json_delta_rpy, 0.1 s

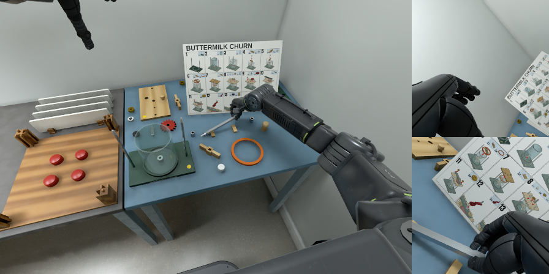R 647 -281 72, 0 6 -100, 100 8 1, 6, tips 13 31 105, 20 49 105, 6 49 105, -8 34 50, -18 33 45. L 525 67 521, 37 -21 -91, -78 46 -42, 81, tips 13 10 103, 18 -89 104, 3 -90 105, -11 -90 102, -24 -88 86. Base. Camera 127 -19 657, 60 -15 -79, -25 -97 0

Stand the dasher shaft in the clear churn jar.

{"right": {"position": {"x": 3.6, "y": 7.2, "z": 10.5}, "rotation": {"roll": -4.2, "pitch": -0.6, "yaw": 1.9}, "grip": 0.00}}
